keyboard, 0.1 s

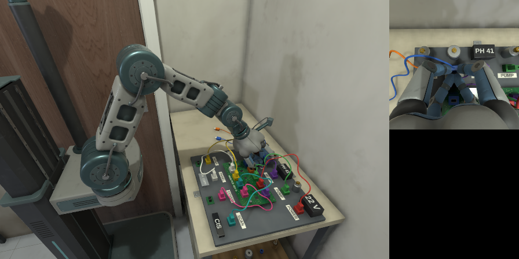R 224 524 562, 53 84 10, -45 38 -81, 8, tips 0 -18 156, 20 0 157, 0 9 152, -9 0 153. Base. Camera 562, -3 56 83, 100 5 0

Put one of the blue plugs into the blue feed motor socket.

> f1 x8
